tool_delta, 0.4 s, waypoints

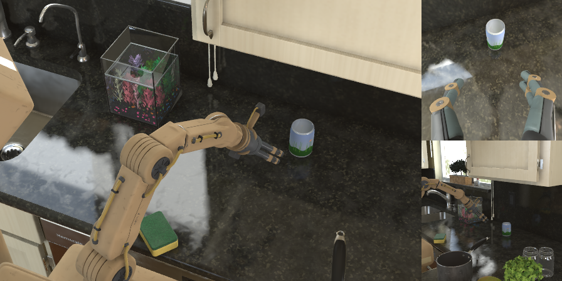R 92 1171 1135, 41 75 52, 78 1 -62, 92, tips 0 -53 123, 10 53 124, -10 53 124. Camera 2223, -1 71 70, 100 2 0

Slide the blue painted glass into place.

R521509561496523503492t500506500i500496500m500496500
